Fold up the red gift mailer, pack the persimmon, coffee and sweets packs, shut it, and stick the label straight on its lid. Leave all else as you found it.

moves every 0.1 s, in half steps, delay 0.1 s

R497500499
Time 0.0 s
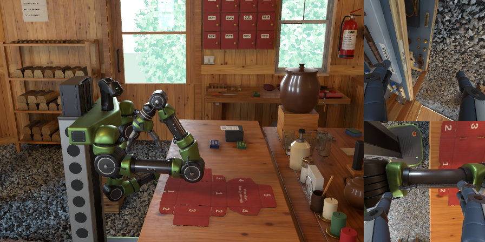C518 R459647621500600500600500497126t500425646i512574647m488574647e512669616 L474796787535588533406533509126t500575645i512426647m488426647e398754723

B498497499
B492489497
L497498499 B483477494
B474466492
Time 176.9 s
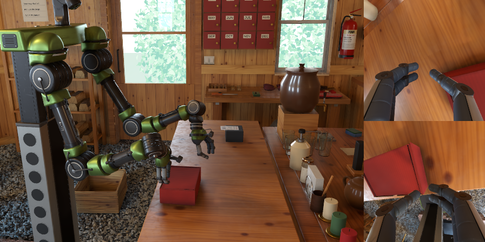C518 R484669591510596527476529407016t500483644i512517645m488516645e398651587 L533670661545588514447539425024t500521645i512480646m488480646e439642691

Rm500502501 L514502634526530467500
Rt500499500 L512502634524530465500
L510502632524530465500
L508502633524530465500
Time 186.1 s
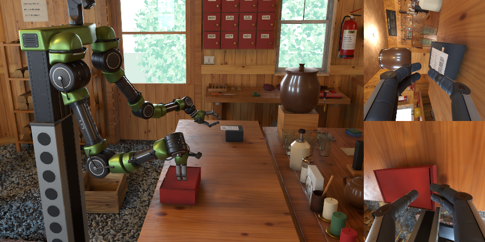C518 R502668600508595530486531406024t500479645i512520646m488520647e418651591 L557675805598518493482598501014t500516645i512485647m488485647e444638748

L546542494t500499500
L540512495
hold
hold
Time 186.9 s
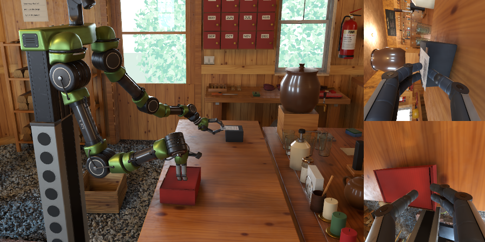C518 R502668600508595530486531406024t500479645i512520646m488520647e418651591 L563685805598518493482598502008t500513645i512488647m488488647e451631752

Lt500495500i500505500m500505500
Lt500495500i500505500m500505500
Lt500498499i500502499m500502499
Lt500496498i500503498m500503498
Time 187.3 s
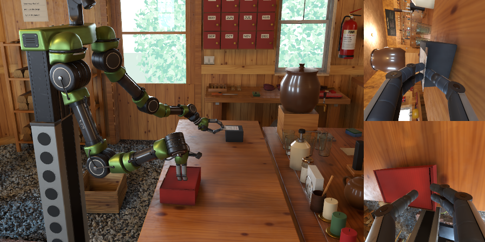C518 R502668600508595530486531406024t500479645i512520646m488520647e418651591 L563685805598518493482598502000t500508646i512493647m488493647e451631752

hold
Lt500494498i500505498m500505498
Lt500495498
hold
hold
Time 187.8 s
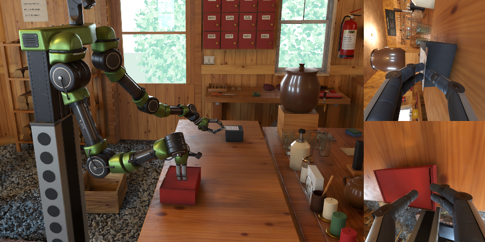C518 R502668600508595530486531406024t500479645i512520646m488520647e418651591 L563685805598518493482598502000t500508645i512493647m488493647e451631752

L494474499
L490450497
L481414494
L474392483i500504499m500504499
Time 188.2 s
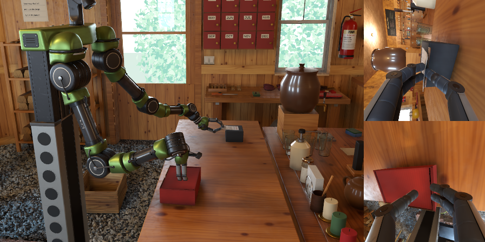C518 R503668600508595530486531406024t500479645i512520646m488520647e418651591 L563682805598518493482598502000t500507645i512493647m488493647e450632751

L468398450
L465426412500502500500
L463458380
L463478364
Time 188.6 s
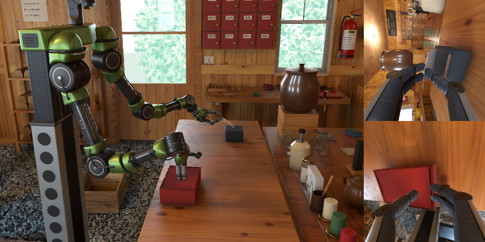C518 R502668600508595530486531406024t500479645i512520646m488520647e418651591 L559667799598518493482598502000t500507645i512493647m488494647e443640744

L462490358500504498500
L460494358
L460496358500504500500
L460496358
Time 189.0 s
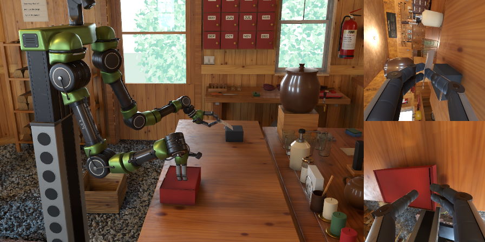C518 R502668599508595530486531406024t500479645i512520646m488520647e418651591 L553665777598518492482598502000t500507645i512493647m488494647e432649730

L458496358500504500500
L456496360
L453496363500504500500
L449496363
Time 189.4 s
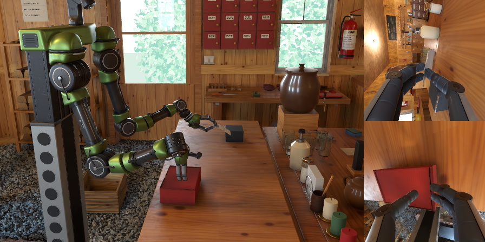C518 R502668599508595530486531406024t500479645i512520646m488520647e418651591 L547665754598519491481598502000t500507645i512493647m488494647e421653718

L445496364
L443496366500504500500
L439496368
L436498371
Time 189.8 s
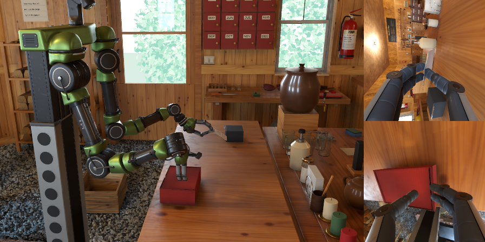C518 R502668599508595530486531406024t500479645i512520646m488520647e418651591 L538664731598519490481598502000t500507645i512493647m488494647e407655710

L432498371
L430496372500504500500
L428496374
L426496376
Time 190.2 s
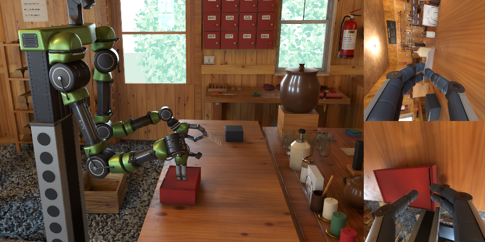C518 R502668599508595530486531406024t500479645i512520646m488520647e418651591 L528664710597520489481598503000t500507645i512493647m488494647e393654709

L422496377498504500500
L420496379
L420498379
L420498379500504500500
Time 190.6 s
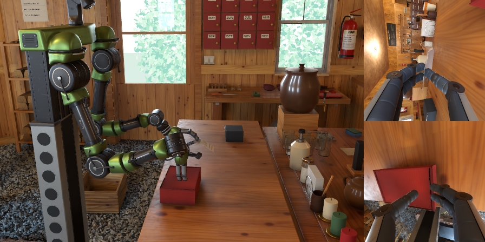C518 R502668599508595530486531406024t500479645i512520646m488520647e418651591 L516664690597520488480598503000t500507645i512493647m488494647e383652715

L420496379
L420498379500504502500
L424498376
L432500371
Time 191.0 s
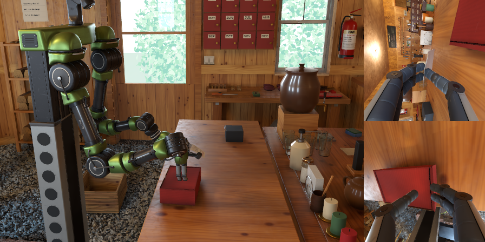C518 R502668599508595530486531406024t500479645i512520646m488520647e418651591 L503664670597521486480598503000t500507645i512493647m488494647e383651725

L441504368
L453508363500502500500
L462510360
L471510365
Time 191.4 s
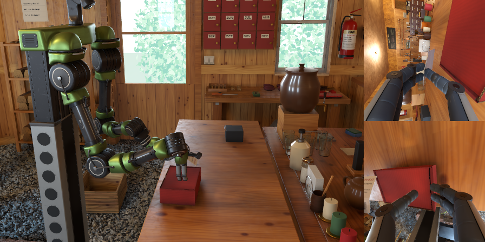C518 R502668599508595530486531406024t500479645i512520646m488520647e418651591 L494664649597521486479598503000t500507645i512493647m488494647e394653725

L480508402
hold
L494500483
hold
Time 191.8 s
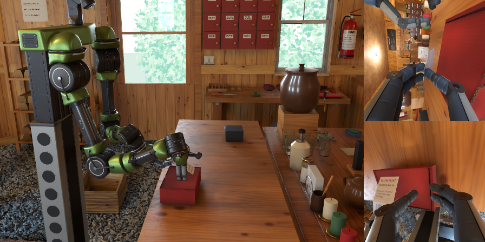C518 R502668599508595530486531406024t500479645i512520646m488520647e418651591 L490666631597521486479598503000t500507645i512493647m488494647e403655715

hold
hold
hold
hold
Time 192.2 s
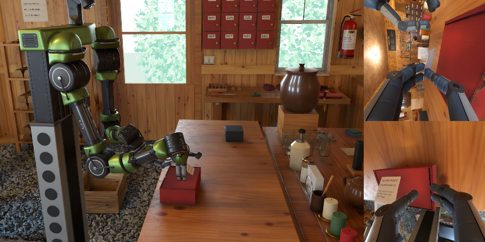C518 R502668599508595530486531406024t500479645i512520646m488520647e418651591 L490666631597521485479598503000t500507645i512493647m488494647e403655714

L498502502
L499502504
hold
hold
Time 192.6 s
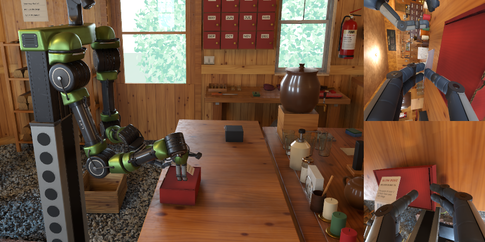C518 R502668599508595530486531406024t500479645i512520646m488520647e418651591 L490666631597521485479598503000t500507645i512493647m488494647e403655715

hold
R508504535 L498522498
R521508568 L498542496
R530512597 L498550496501500506500
R533512607 L498540498502500514500
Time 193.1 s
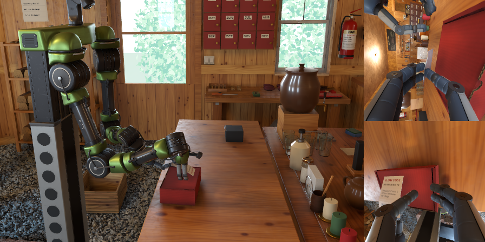C518 R504669603508595530486531406024t500479645i512520646m488520647e418651592 L490669631597521485479598503000t500507645i512493647m488494647e403655715

R534514609 L498526500503500524500
R531520607 L498518500504500532500
R522538600 L496514500504500536500
R511554587500498500500 L496510500504502536500
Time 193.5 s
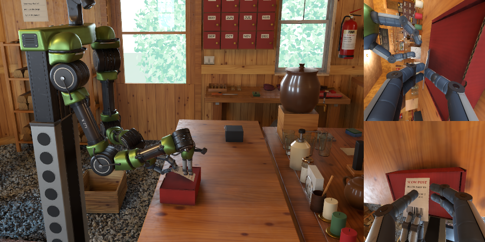C518 R509671620508595530486531406024t500479645i512520646m488520647e421650597 L490675631594531486469595505000t500507645i512493647m488494647e403655713

R501558560 L496506500503502526500
R498552532
R498542512 L498500500503500506500
R498536502 Lt500497499m500503499
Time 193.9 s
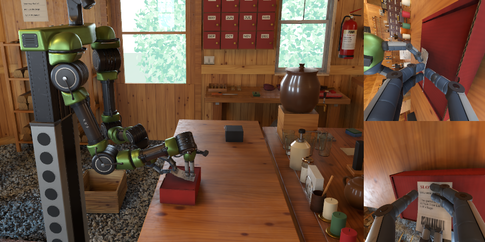C518 R511680632507595530487531406024t500479645i512520646m488520647e420651600 L490677631588546486454589507000t500507645i512493647m488494647e405655709

R498530500 Lt500499500i500501500m500501500
Ri500503502m500504502 Lt500501500i500499500m500499500
Ri500506503m500507503 Lt500502500i500497500m500498500
Ri500508504m500509504 Lt500503500i500496500m500496500
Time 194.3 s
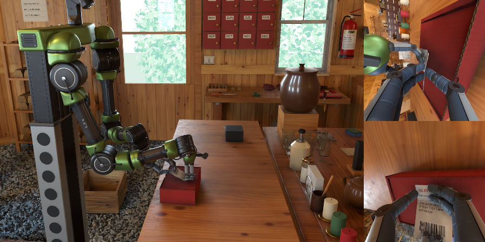C518 R511682631508595530487530406018t500479645i512514643m488514643e420651600 L489677630587547486454588508000t500508646i512493647m488493647e406655709

Ri500510505m500510505 Lt500504499i500495500m500495500
Ri500511505m500512505 Lt500506499i500494500m500494500
Ri500512506m500513506 Lt500506499
Ri500513506m500514506
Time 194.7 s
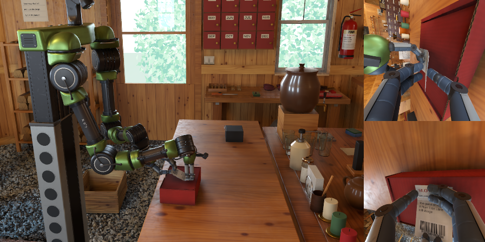C518 R511682631508595529487530406018t500479645i512514644m488514643e420651600 L489677630587547486454588508008t500514646i512489647m488489647e406655709

Ri500514506m500515506 Lt500502500
Ri500515506m500516506 L498500502
Ri500516506m500517506 L496500502
Ri500517506m500518506 L494498503t500499500
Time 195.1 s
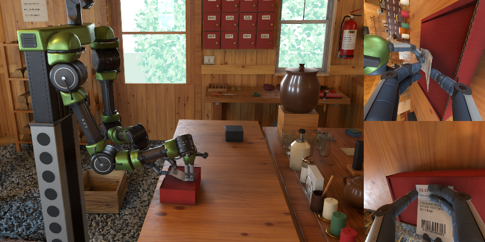C518 R511682632508595529487530406019t500479645i512516645m488515645e420651600 L489677630587547486454588508015t500518646i512486647m488486647e406655709

Ri500517506m500518506 L492498503
Ri500518506m500519506 L490496503t500497499
Ri500519506m500520506 L490496503
Rm500520506 L488496503t500495498
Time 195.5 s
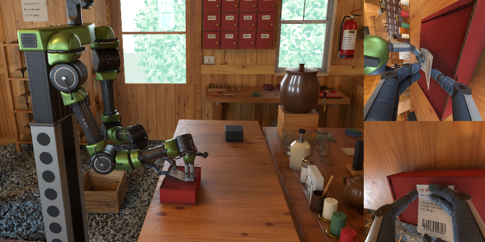C518 R511682632508595529487530406020t500479645i512517645m488516645e420651600 L489677631587547486454588508017t500519646i512486647m488486647e405655709

Ri500520506m500521506 L488496503t500495498
L488496503t500494498
Ri500521505m500522505 L488496503
Ri500521505 L488494503t500494498
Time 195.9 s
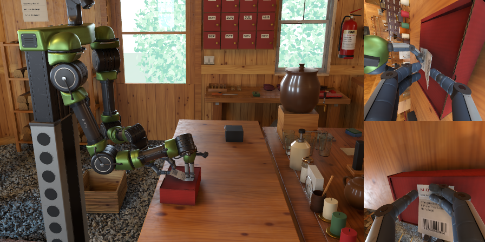C518 R511681632508595529487530406021t500479645i512517646m488517646e420651600 L488676631588546486454589508016t500518646i512486647m488486647e405655710

Ri500522505m500523505 Lt500494497
Rm500524505 L490496501
Lt500494497
Ri500523505m500525505
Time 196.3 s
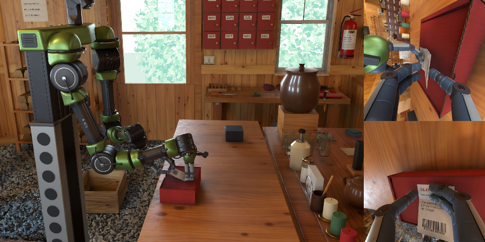C518 R511681632508595529487530406021t500479645i512518646m488517646e420651600 L487676631588546487454589508014t500517646i512486647m488486647e405655710

hold
Ri500524504m500526504
hold
Ri500524504m500526504 L498498500t500501501
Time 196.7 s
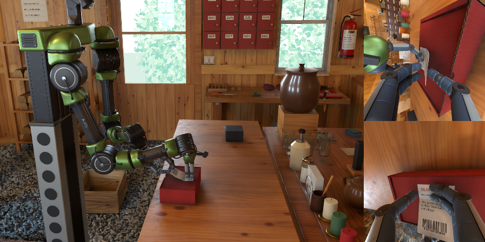C518 R511681632508595529487530406022t500479645i512518646m488518646e420651600 L486676631587547486454588508010t500513644i512486647m488486647e405655710

Rm500526504 L500500500t500503502
Ri500523504 L500500498
L498500498t500502501
Ri500523504 L496498499
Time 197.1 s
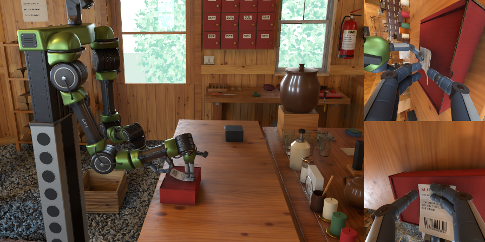C518 R511681633509595530487530406023t500479645i512520646m488519646e420651600 L485676631587547486454588508011t500514645i512486647m488486647e405655711

Rm500526504 L496498500
hold
L498500500
Ri500524504
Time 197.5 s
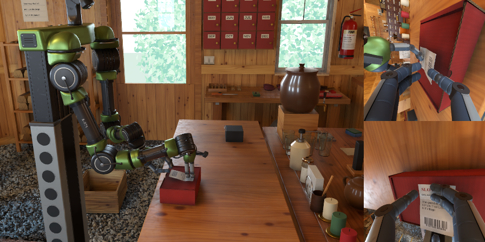C518 R511681633509595530487531406024t500479645i512520646m488519646e420651600 L484675632587547486454588508012t500515646i512486647m488486647e404655711

Rm500527504
hold
hold
hold
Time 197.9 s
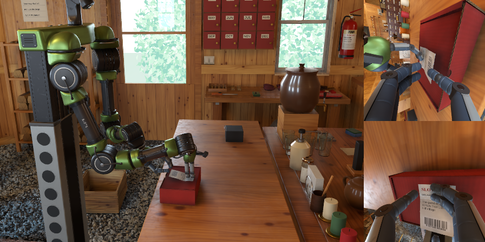C518 R511681633509595530487531406024t500479645i512520646m488520646e420651600 L484675632587547486454588508012t500515646i512486647m488486647e404655711

hold
L504502498
L505502495
hold
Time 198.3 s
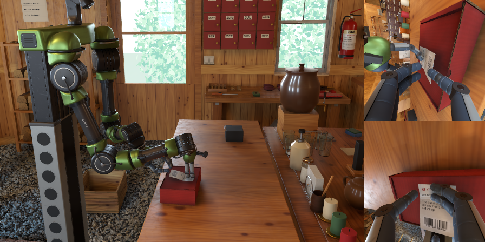C518 R511681633509595530487531406024t500479645i512520646m488520646e420651600 L484675632587547486454588508012t500515646i512486647m488486647e404655711

Rm500527504
hold
hold
R486524484 L496500500t500504500i500496500m500496500
R476516473m500528504 L488498501
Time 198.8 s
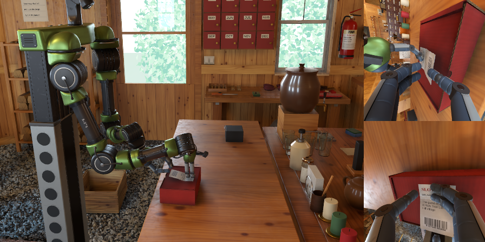C518 R511681633509595530487531406024t500479645i512520646m488520646e420651600 L484675631587547486454588508012t500515646i512486647m488486647e405655711

R468510470 L480494502
R467504478i500523504 L472490505t500503500i500498500m500497500
R474506501 L454480522500498500500t500510500i500490500m500490500
R485508524i500517503m500521503 L439470546500496500500t500518500i500482500m500482500
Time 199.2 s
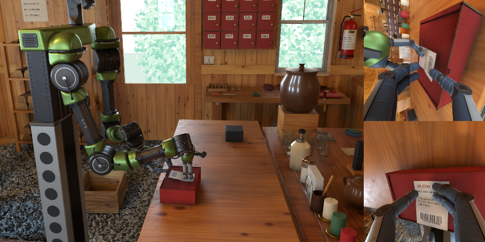C518 R509680630509595530487531406029t500479645i512526648m488525648e417651599 L482674632587547486454588507020t500519646i512482647m488482647e404655712

R495514545i500511502m500515502 L445464575500490498500t500523500i500477500m500477500
R498516553i500506501m500509501 L464462597500484496500i500482499
R490520552i500499500m500502501 L484464611500480496500m500489499
R478522547i500492500m500492501 L495466618500478496500
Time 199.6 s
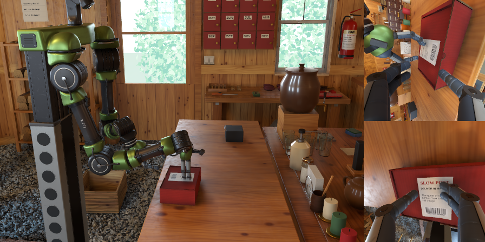C518 R507679633508596528487529405045t500479645i512540650m488543649e417651600 L474669641588546490454589506062t500540646i512461647m488462647e400654721

R462522537i500488499m500485501 L499466619500478496500
R449522527i500487498m500482500 L499466619499476494500
R440520518i500487497m500482499 L496466617501476494500
R439516512i500490497m500485499 L496468611501478496500
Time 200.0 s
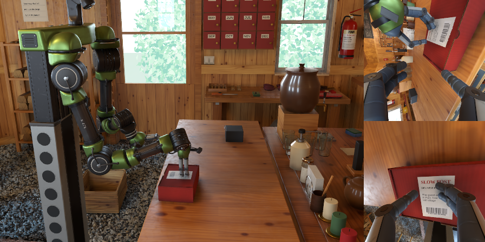C518 R504680639508596527487528405034t500479645i512528649m488532649e414652602 L473664661590544500456590500070t500544646i512457646m488457646e393651733

R449510494i500493498m500491499 L496476581501484496500
R461506475i500496498m500495499
R475502457i500498499
R483502448i500501500m500501500
